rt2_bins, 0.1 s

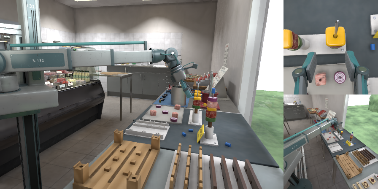R 563 745 974, 43 25 -87, 50 -87 -1, 50. Base. Camera 1110 -117 1167, -71 67 -20, 68 73 3

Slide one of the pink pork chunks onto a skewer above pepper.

0 116 140 123 128 128 128 122 128 128 128
